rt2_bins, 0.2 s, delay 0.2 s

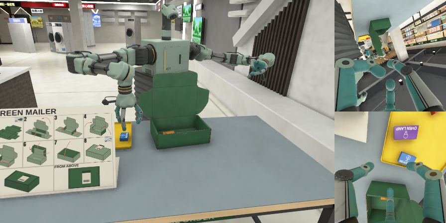R 343 -469 119, 0 1 -100, -72 70 1, 83, tips 0 -49 146, 43 25 147, -43 25 146. L 460 329 274, 14 -96 -23, 97 18 -16, 9, tips 0 0 147, 16 -10 108, -17 -9 108. Base. Camera 1152 -873 553, -72 57 -39, 61 79 2

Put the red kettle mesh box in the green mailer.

0 95 96 120 127 129 107 107 128 128 128 128 128 128 128 128 128 128 128 128 128 128 128 238 128 128 128 128 128 128 128 128 128 128 128 128
